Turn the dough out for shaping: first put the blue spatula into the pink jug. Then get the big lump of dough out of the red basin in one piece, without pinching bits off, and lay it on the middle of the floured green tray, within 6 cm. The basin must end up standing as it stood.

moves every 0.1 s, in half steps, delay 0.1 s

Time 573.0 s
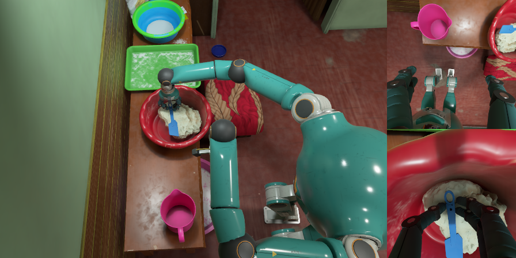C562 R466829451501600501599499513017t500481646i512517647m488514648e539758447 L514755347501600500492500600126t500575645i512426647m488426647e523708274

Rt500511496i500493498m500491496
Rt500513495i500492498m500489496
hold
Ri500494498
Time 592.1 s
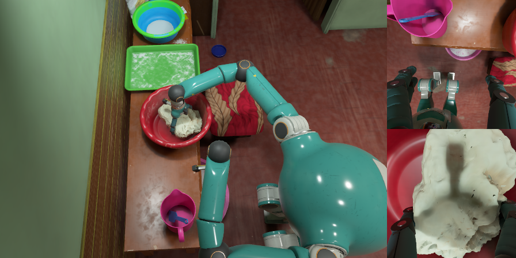C562 R476839438501600501548499588126t500436648i512583640m488584639e546775462 L514787347501600500493500600126t500575645i512426647m488426647e511752276

Rt500517503i500488505m500485506
R503504505t500517503i500488505m500485506
Rt500517503i500488505
Rt500518503i500486506m500484507
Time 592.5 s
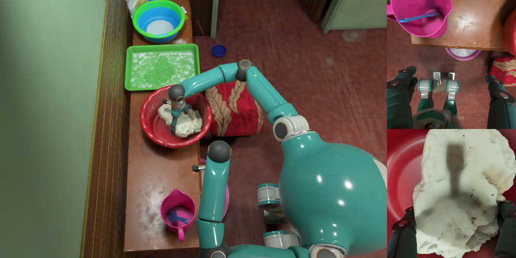C562 R476838438501600501548499588126t500438649i512581641m488582640e546775462 L514788347501600500493500600126t500575645i512426647m488426647e511752276

Rm500484507
Ri500487505
Ri500487505m500484506
Rt500521499i500482507m500480508
Rm500480508
Rt500520499m500480508
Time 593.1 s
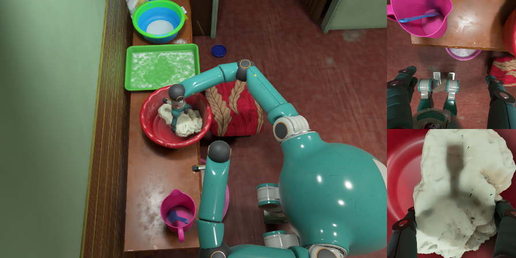C562 R477838438501600501548498588115t500444649i512576644m488578644e546775462 L514787347501600500493500600126t500575645i512426647m488426647e511752276

Rt500518499i500482506m500479507
Rt500518499i500482506m500479507
Rt500518499i500482506m500479507
Rt500519498i500480506m500477507
R500508498i500480506m500477507
Rt500518499
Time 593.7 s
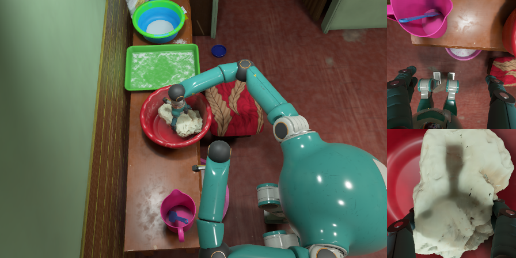C562 R477838439501600502548497588105t500450647i512571647m488573646e546775462 L514787347501600500493500600126t500575645i512426647m488426647e511752276

Rt500517499i500481505m500478506
Ri500481505
Rt500517499m500478505
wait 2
Rm500479505
Ri500482504
Rt500516499
Ri500482504
Rm500479504
hold
Rt500516499
Ri500482503m500480504
Rt500516498
hold
Rm500480504
Rt500515498m500480503
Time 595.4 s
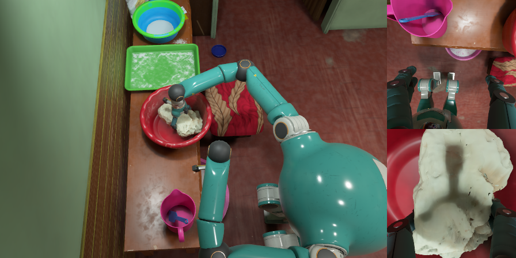C562 R477838439501600502548497588091t500456646i512563648m488566648e546775462 L514787347501600500493500600126t500575645i512426647m488426647e511752276

Ri500483502m500479503
R499506498
R499504498t500515498i500483502m500480503
Ri500483502m500480503
Rt500515498
Rt500515498i500483502m500480502
Rt500515498m500480502
Rt500516498m500480502
Ri500483502m500480502
Ri500483501
hold
Rt500516497i500483501m500480502
hold
Rt500516497
Rt500516497i500483501m500480501
hold
Rt500516497i500483501m500480501
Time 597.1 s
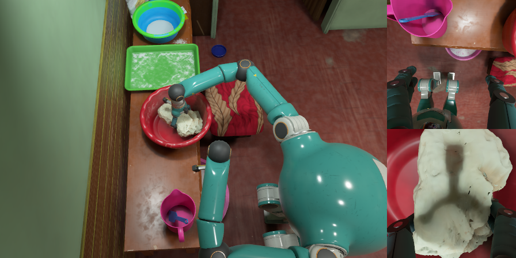C562 R477838439501600502548498588080t500461645i512557648m488559647e546775462 L514787347501600500493500600126t500575645i512426647m488426647e511752276

Rt500516497m500480501
Rt500521496i500479499m500476500
R500500500500500500500i500479499m500476500
Rt500521496i500479499m500476500
Rt500522495i500479499m500476499
Ri500479499m500475499
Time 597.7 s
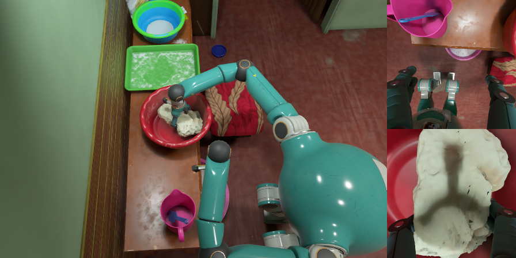C562 R477838439502600503548497587070t500465645i512551647m488554647e546775462 L514788347501600500493500600126t500575645i512426647m488426647e511752276

R500500500500500500500t500522495m500475499
Rt500522494i500479498m500475499
Rt500522494i500479498
Rt500522494i500479498m500476498
Rt500522494i500479498m500476498
Rt500522494m500475498
Rt500522494i500479498
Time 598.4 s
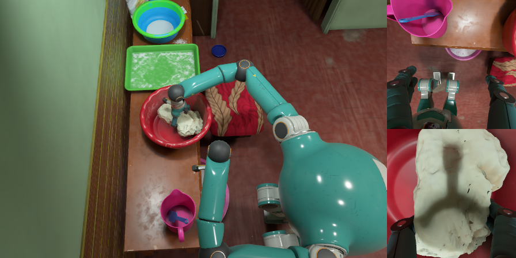C562 R477838439502600504548496587062t500469644i512547647m488549646e546775462 L514788347501600500493500600126t500575645i512426647m488426647e511752276

Rm500476498
Rt500521494i500479498m500476498
Rt500521494m500476498
Rm500476498
Rt500521493i500479497
Rm500476497
Rt500521493m500476497
Ri500480497m500476497
hold
R498486500495500505500t500520493i500480497m500476497
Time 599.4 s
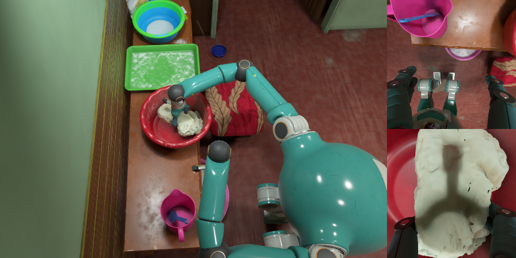C562 R477838439502600504548496587052t500475644i512542646m488545646e546775462 L514788347501600500493500600126t500575645i512426647m488426647e511752276

R498462500494500507500
R498430501500500508500t500520493i500480497
R495398503504500509500t500521493i500481497m500478497
R497370505506500510500i500481497m500478497
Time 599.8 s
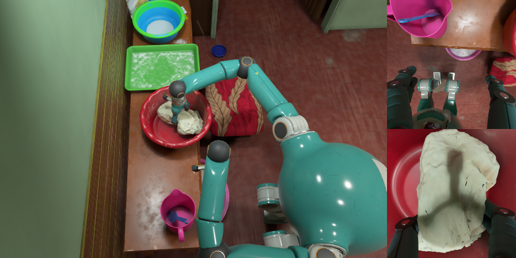C562 R477829439498600503548498588047t500476644i512539647m488540647e548771463 L514788347501600500493500600126t500575645i512426647m488426647e511752276

R499366506506500508500t500521492m500478496
R498376508506500508500t500521492i500481496
R497382512508500508500t500522492m500479496
R493392531510500509500i500482496
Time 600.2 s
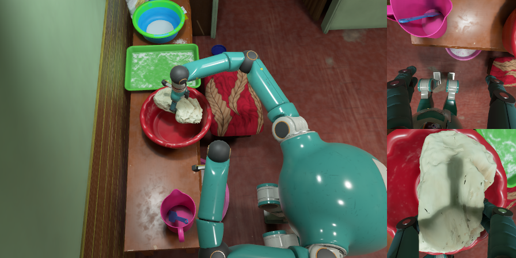C562 R476804441492599507548498587042t500477644i512536647m488538647e549762463 L514788347501600500493500600126t500575645i512426647m488426647e511752276

R489406555510500511500i500482496m500479496
R486432577510500511500t500521492i500481496
R484458593512500511500
R482478601512500511500i500483496
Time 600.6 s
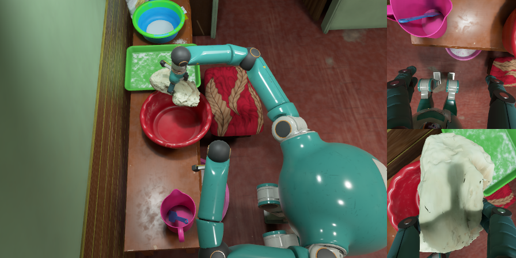C562 R473788454485598514549495587038t500479644i512534647m488536647e549758462 L514788347501600500493500600126t500575645i512426647m488426647e511752276

R482486605512500511500t500519493i500484496m500482496
R482490605511500513500t500517494i500486497m500483497
R482490605511500513500t500515495i500487497m500485497
R482490603513500513500t500514495i500488497m500486497
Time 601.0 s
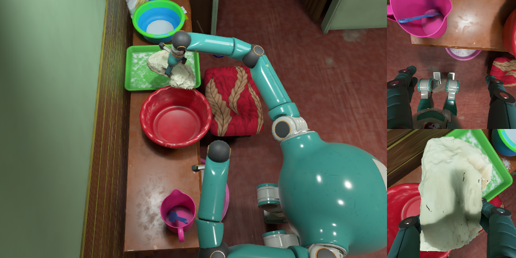C562 R469787478477595521549492587038t500479645i512534647m488535647e553755463 L514788347501600500493500600126t500575645i512426647m488426647e511752276

R482494601513500513500t500514495i500489497m500487497
R483510597512500511500t500513496i500490498m500488498
R483530589512500511500t500512496m500489498
R487556571510500511500i500491498
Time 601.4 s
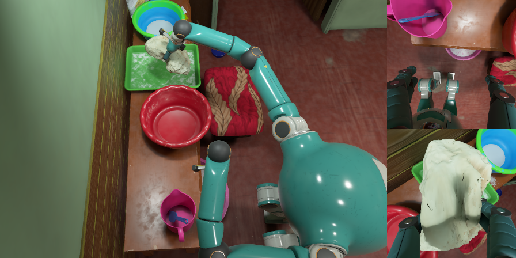C562 R464791502469590529550489586040t500478646i512534647m488535647e551758463 L514788347501600500493500600126t500575645i512426647m488426647e511752276

R492574552510500511500t500512496
R495570532i500491498m500490498
R498552516505500505500t500511496
R499528504
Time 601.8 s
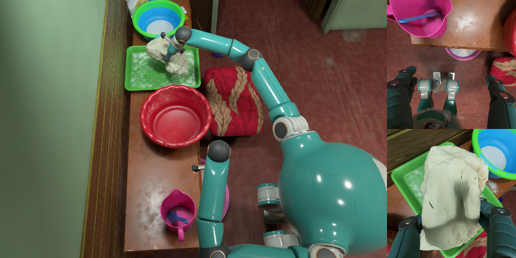C562 R462808511465587533550488586040t500477646i512535647m488535647e552762464 L514788347501600500493500600126t500575645i512426647m488426647e511752276

R502504499
hold
Rt500512496
hold
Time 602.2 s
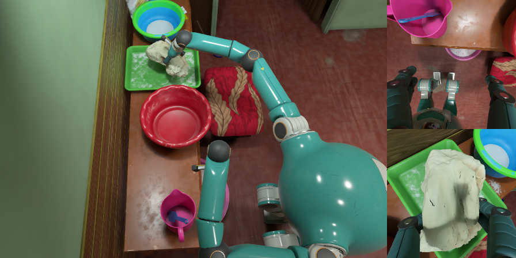C562 R462810511464587534550488586040t500477646i512535647m488535647e553762464 L514788347501600500493500600126t500575645i512426647m488426647e511752276

R502488499
hold
R502484499
hold
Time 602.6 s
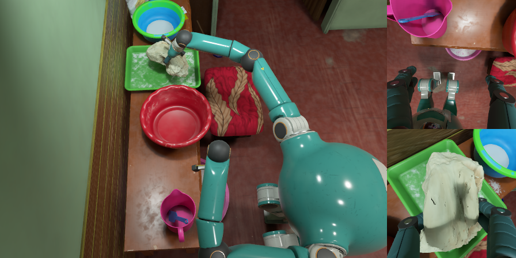C562 R462809511464587534550488586040t500477646i512534647m488535647e553762464 L514788347501600500493500600126t500575645i512426647m488426647e511752276

hold
hold
hold
hold
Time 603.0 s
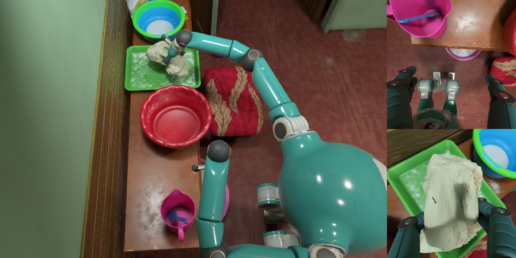C562 R462809511464587534550488586040t500477646i512534647m488534647e553762464 L514788347501600500493500600126t500575645i512426647m488426647e511752276

Ri500492498
hold
Rt500511496
Rm500491498
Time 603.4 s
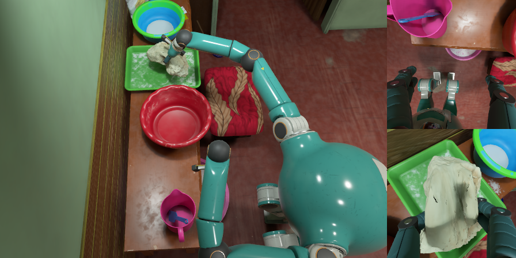C562 R462809511464587534550488586040t500477646i512534647m488534647e553762464 L514788347501600500493500600126t500575645i512426647m488426647e511752276

hold
hold
hold
hold
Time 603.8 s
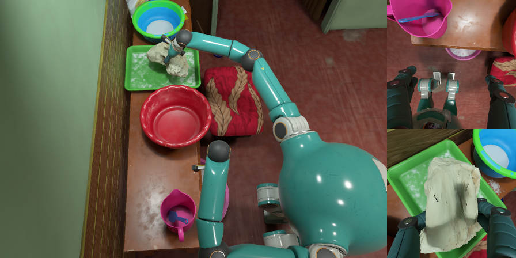C562 R462809511464587534550488586040t500477646i512534647m488534647e553762464 L514788347501600500493500600126t500575645i512426647m488426647e511752276

hold
hold
hold
hold
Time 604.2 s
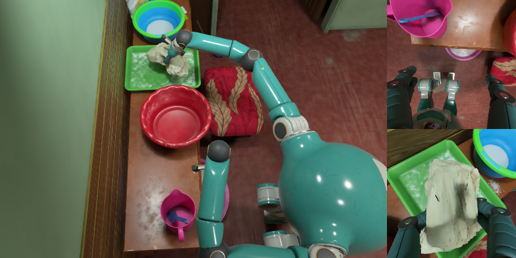C562 R462809511464587534550488586040t500477646i512534647m488534647e553762464 L514788347501600500493500600126t500575645i512426647m488426647e511752276

hold
hold
R500512498
R500536500
R493552503
